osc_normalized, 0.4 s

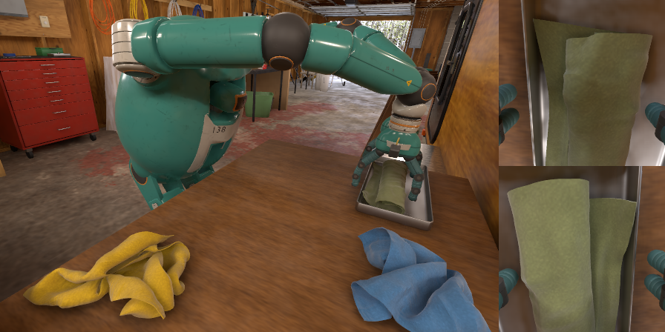R 601 22 832, -4 0 -100, -100 -4 4, 112, tips 0 -65 145, 12 64 147, -12 63 146. L 595 158 834, -2 0 -100, 100 4 -2, 111, tips 0 65 145, 12 -64 147, -12 -64 147. Base. Camera 619 -647 1138, -47 78 -41, 85 53 3

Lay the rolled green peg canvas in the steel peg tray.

[-0.001, -0.002, -0.064, 0.000, 0.000, 0.000, -0.75, 0.000, 0.012, 0.000, 0.000, 0.000, 0.000, 0.000, -0.008, 0.000, -0.002, -0.003, -0.053, 0.000, -0.010, 0.001, -0.76, 0.000, -0.006, 0.000, 0.000, 0.000, 0.000, 0.000, 0.000, 0.000, 0.000, 0.000, 0.000]
